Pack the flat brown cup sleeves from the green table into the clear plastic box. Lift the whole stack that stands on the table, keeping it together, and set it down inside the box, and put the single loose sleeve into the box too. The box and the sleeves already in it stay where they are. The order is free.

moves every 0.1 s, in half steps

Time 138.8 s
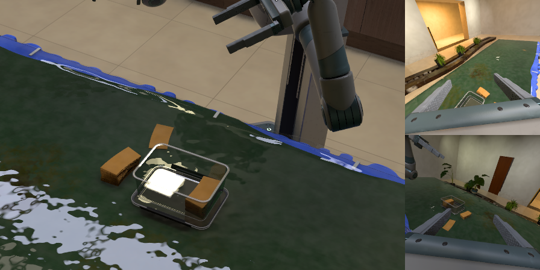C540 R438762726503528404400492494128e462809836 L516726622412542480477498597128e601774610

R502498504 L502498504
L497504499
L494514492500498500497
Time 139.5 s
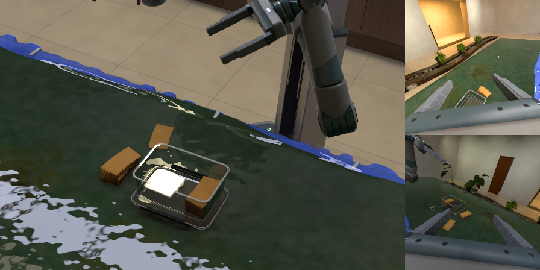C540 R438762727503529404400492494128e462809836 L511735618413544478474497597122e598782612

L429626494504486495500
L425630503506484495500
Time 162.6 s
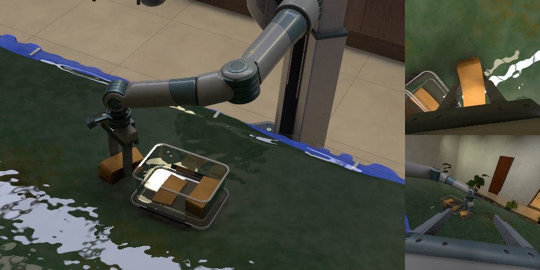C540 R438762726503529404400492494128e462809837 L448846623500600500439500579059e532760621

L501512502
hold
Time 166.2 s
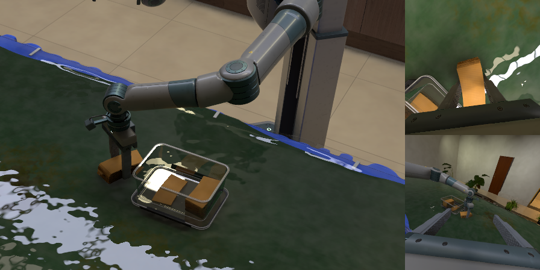C540 R438762727503529404400492494128e462809837 L448848623500600501445500583059e531761621

L503472501
L502462504
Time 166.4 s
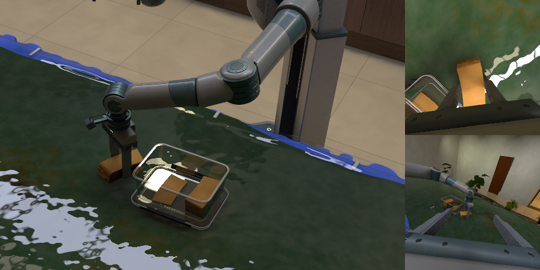C540 R438762726503529404400492494128e462809837 L448847623500600500445500583059e532761621

L502460504
L502468504
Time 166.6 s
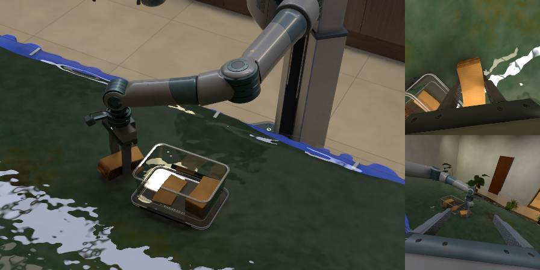C540 R438762726503529404400492494128e462809837 L448844623500600500445500584059e532759621

L501480502
hold
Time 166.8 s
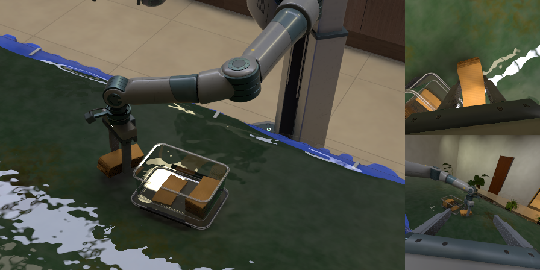C540 R438762727503529404400492494128e462809837 L448842623500600500445500584059e532758621

hold
L501496502
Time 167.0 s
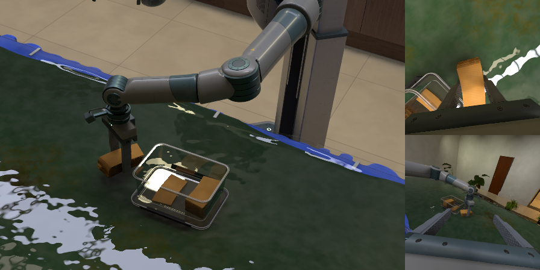C540 R438762726503529404400492494128e462809837 L448842623500600501445500583059e532758621

hold
L501494502
L501484502
L501468502
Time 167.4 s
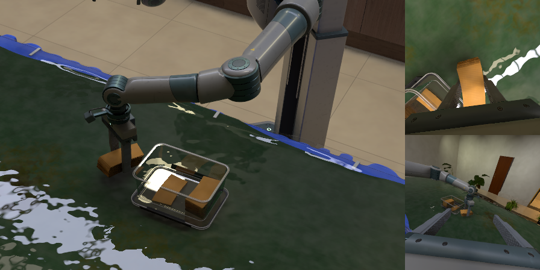C540 R438762726503529404400492494128e462809837 L448841623500600500445500583059e532758621

L501438502
L504410503
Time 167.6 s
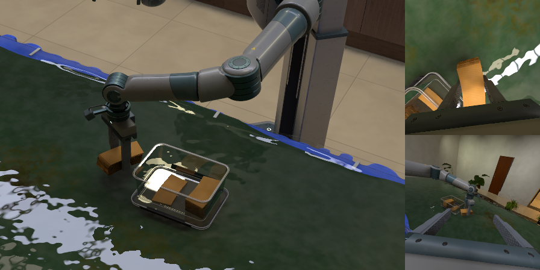C540 R438762726503529404400492494128e462809837 L448840623500600500445500584059e533757620

L504390503
L509382500500498500500
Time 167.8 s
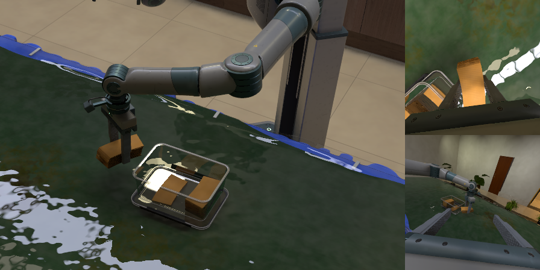C540 R438762726503529404400492494128e462809837 L448830623500600500445500583059e533753620

L533398485500488500500
L563422469500476500500
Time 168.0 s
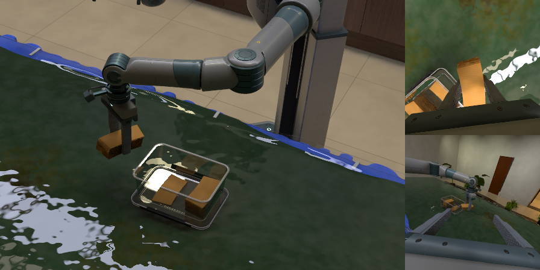C540 R438762727503529404400492494128e462809837 L449822622500600500444500583059e535750619

L592454452500464500500
L612478442500456500500
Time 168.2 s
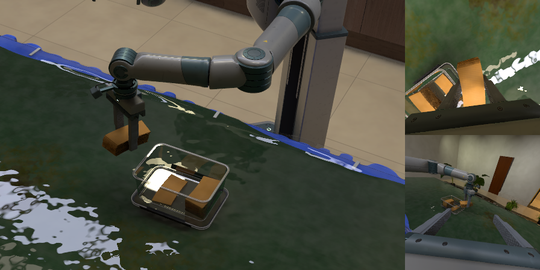C540 R438762727503528404400492494128e462809837 L455817619499600500437500578059e541748616

L620494435501452497500
L622502436501450497500
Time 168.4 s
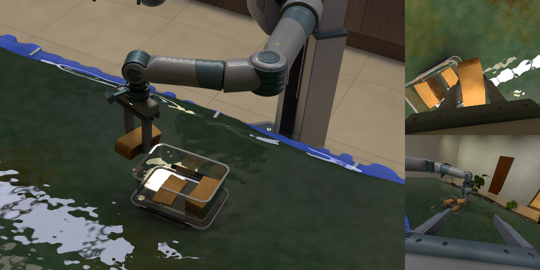C540 R438762726503529404400492494128e462809837 L464817614499600500428500569059e550748612

L617504439501452497500e602502471
L606504444500456500500e596496477
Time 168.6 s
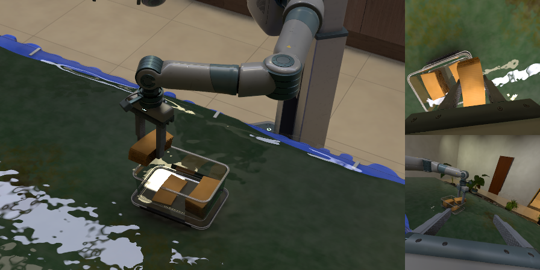C540 R438762726503529404400492494128e462809837 L473817609500600500419500559059e559748609

L584502458500464500500e575500483
L558500472500476500500e547502491
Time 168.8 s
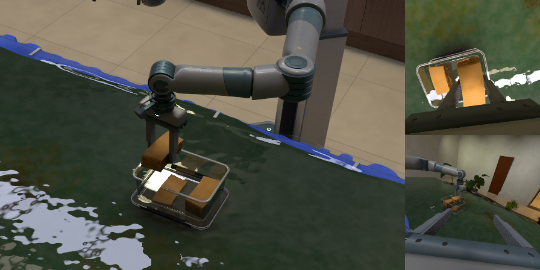C540 R438762726503529404400492494128e462809837 L481817605500600500413499550059e567748608

L535500484499486498500e525504496
L520498492499492498500e511500499
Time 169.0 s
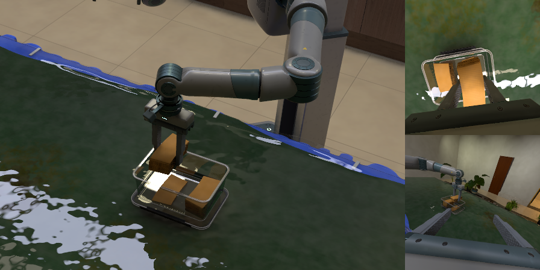C540 R438762726503529404400492494128e462809837 L484818603500600500411500545059e570748607

hold
hold
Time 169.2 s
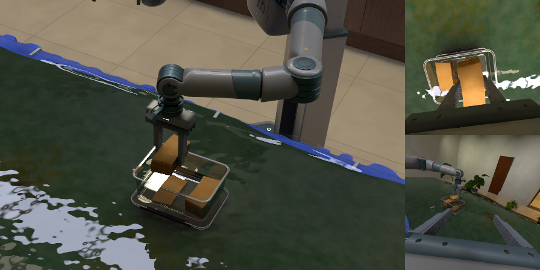C540 R438762726503529404400492494128e462809837 L485818602500600500410500544059e571748607

hold
hold
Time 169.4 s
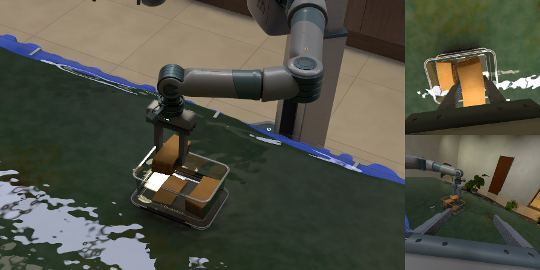C540 R438762726503529404400492494128e462809837 L486818602500600500410500543059e571748607

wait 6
L500510504
L500526504
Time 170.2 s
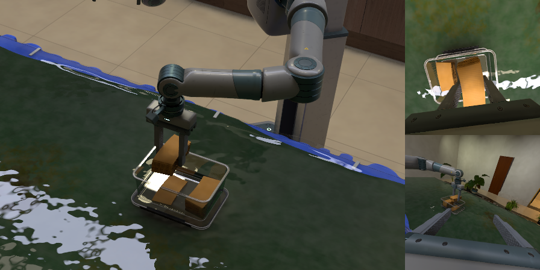C540 R438762726503529404400492494128e462809837 L486818602500600500410500543059e571748607

L500554504
L499578503
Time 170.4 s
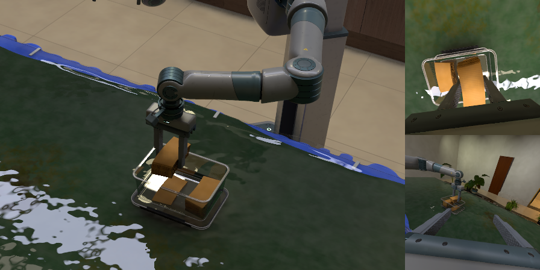C540 R438762727503529404400492494128e462809837 L485821603501600500410500543059e570749607

L499598503
L502604504
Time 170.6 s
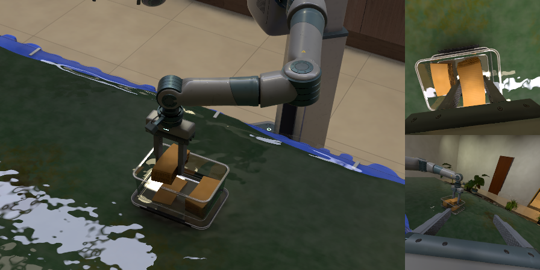C540 R438762726503529404400492494128e462809837 L485829603501600500410501543059e570751607

L502596504
L502580504
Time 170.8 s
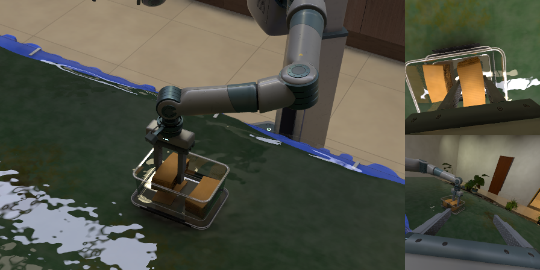C540 R438762726503529404400492494128e462809837 L485837603501600500410501543059e569754607

L502560504
L502542504
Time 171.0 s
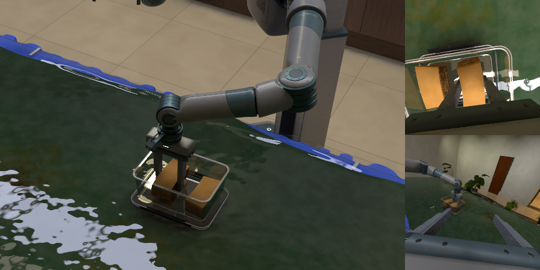C540 R438762726503529404400492494128e462809837 L485843603501600500410500543059e568756608

L502524504
L501510502
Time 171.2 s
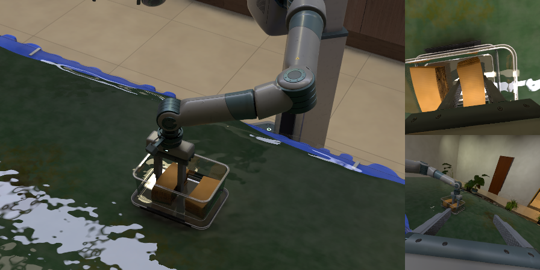C540 R438762726503529404400492494128e462809837 L485845603501600500410500543059e568757608

hold
hold
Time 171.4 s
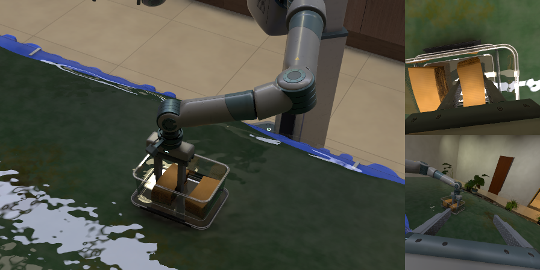C540 R438762726503529404400492494128e462809837 L485846603500600500410500543059e568757608

hold
L501498502500500500516
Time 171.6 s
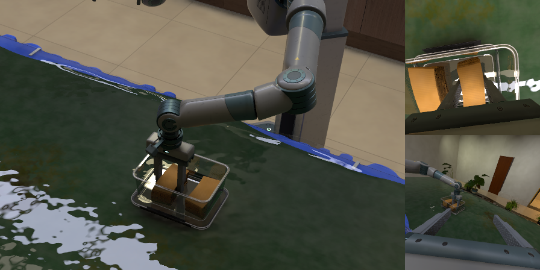C540 R438762726503529404400492494128e462809837 L485846603500600500410500543060e568757608

hold
hold
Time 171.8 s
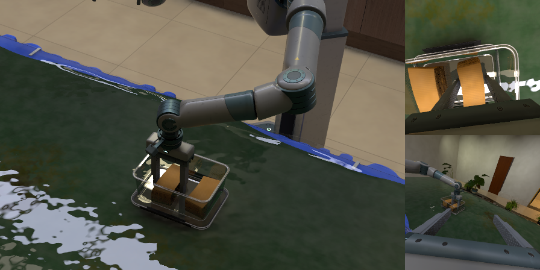C540 R438762726503529404400492494128e462809837 L485846603500600500410500544075e568757608

hold
L502494504
L502484504
L501470502
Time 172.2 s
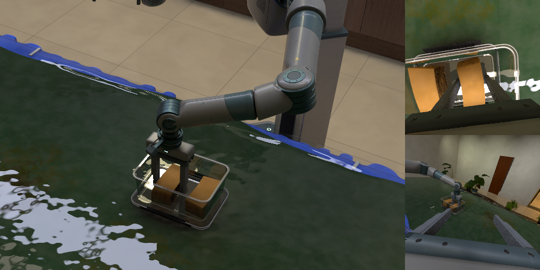C540 R438762726503529404400492494128e462809837 L485846603500600500410500544075e568757608

L501440502
L501412502e505466497
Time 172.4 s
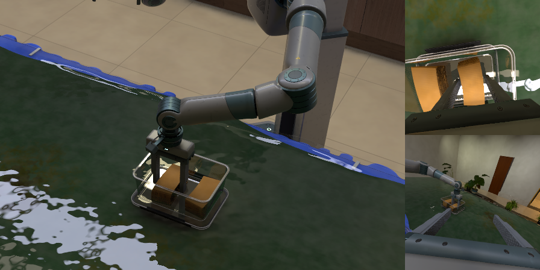C540 R438762726503529404400492494128e462809837 L485843603500600500410500543075e568756608

L502384504496500502500
L505370504495500503507
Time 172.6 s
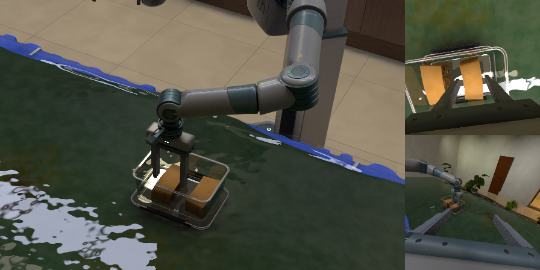C540 R438762726503529404400492494128e462809837 L485835603500600500410500543075e569753607

L509376509484500508500
L515392510473500514514
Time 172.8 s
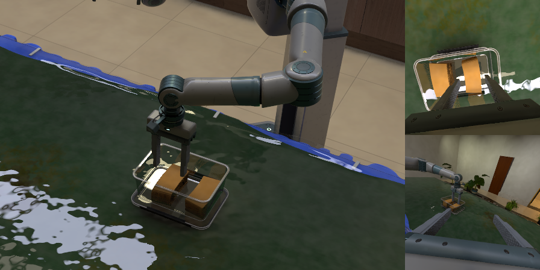C540 R438762727503529404400492494128e462809837 L485825603498600497410500543075e572750607

L519416515464500517500
L518432518458500520520
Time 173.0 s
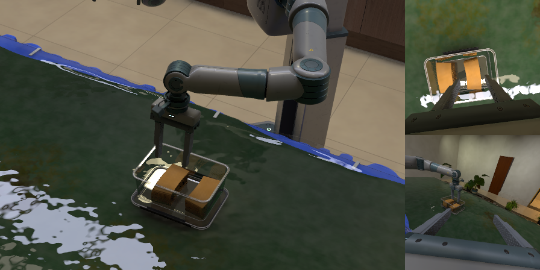C540 R438762726503529404400492494128e462809837 L487818604494599488410500544079e576748606

L518446518458500520500
L516454517463500519500
